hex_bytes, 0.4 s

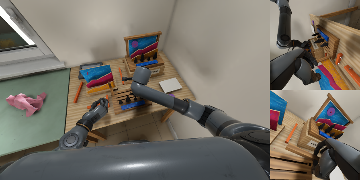R 37 529 399, 5 100 0, 11 0 99, 2, tips 17 32 107, 25 57 109, 6 45 64, -13 42 57. L -201 493 229, -37 39 84, -91 2 -41, 25, tips 17 -26 124, 25 -67 124, 6 -67 124, -13 -40 66. Base. Head -4 57. Camera 638, 0 84 54, 100 0 0

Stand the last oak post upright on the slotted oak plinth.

A27848616A458A975DFFF8008008008008008008008008008008008007C365D7009358045CEB297FF80C8008047E680D8007E580D8008008007FF800803800800
